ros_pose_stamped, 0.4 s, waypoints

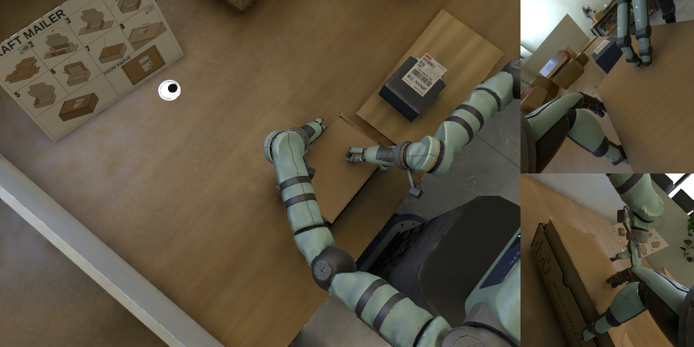R 411 -35 100, 7 3 -100, 93 37 7, 80, tips 12 -6 105, 18 87 105, 3 88 104. L 559 1 62, -5 0 -100, -4 100 0, 70, tips 13 2 105, 17 -81 106, 3 -81 105. Base. Camera 417 378 1422, 13 -17 -98, -77 -64 0
right_pose: {position: {x: 0.4112, y: -0.0346, z: 0.0996}, orientation: {x: 0.563, y: 0.826, z: 0.030, w: 0.019}}
right_gripper: {position: 0.0803}
right_thumb: {thumb_x: 0.0121, thumb_y: -0.0058, thumb_z: 0.1046}
right_index: {index_x: 0.0178, index_y: 0.0866, index_z: 0.1050}
right_middle: {middle_x: 0.0033, middle_y: 0.0876, middle_z: 0.1044}
left_pose: {position: {x: 0.5586, y: 0.0012, z: 0.0617}, orientation: {x: 0.022, y: -0.999, z: 0.002, w: 0.026}}
left_gripper: {position: 0.0704}
left_thumb: {thumb_x: 0.0126, thumb_y: 0.0021, thumb_z: 0.1046}
left_index: {index_x: 0.0174, index_y: -0.0813, index_z: 0.1055}
left_middle: {middle_x: 0.0033, middle_y: -0.0806, middle_z: 0.1053}
base: {forward: 0.0000, left: 0.0000, turn_left: 0.000}

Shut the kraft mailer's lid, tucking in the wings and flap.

right_pose: {position: {x: 0.4093, y: -0.0341, z: 0.0907}, orientation: {x: 0.564, y: 0.824, z: -0.052, w: -0.036}}
right_gripper: {position: 0.0799}
right_thumb: {thumb_x: 0.0126, thumb_y: -0.0064, thumb_z: 0.1048}
right_index: {index_x: 0.0170, index_y: 0.0851, index_z: 0.1053}
right_middle: {middle_x: 0.0033, middle_y: 0.0849, middle_z: 0.1055}
left_pose: {position: {x: 0.5593, y: 0.0015, z: 0.0612}, orientation: {x: 0.022, y: -0.999, z: 0.002, w: 0.026}}
left_gripper: {position: 0.0700}
left_thumb: {thumb_x: 0.0127, thumb_y: 0.0021, thumb_z: 0.1047}
left_middle: {middle_x: 0.0033, middle_y: -0.0805, middle_z: 0.1053}
base: {forward: -0.0001, left: 0.0001, turn_left: 0.000}
